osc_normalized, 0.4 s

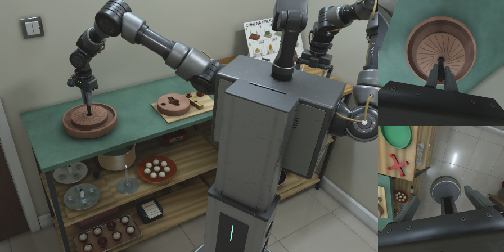R 457 -17 275, 0 0 -100, 0 -100 0, 110. L -4 805 122, 0 0 -100, 8 100 0, 15. Camera -939 -255 961, 71 41 -58, 52 -85 3

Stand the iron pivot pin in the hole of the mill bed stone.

[0.000, 0.000, 0.000, 0.000, 0.000, 0.000, -1.00, 0.001, -0.002, -0.063, 0.000, 0.000, 0.000, 0.99]
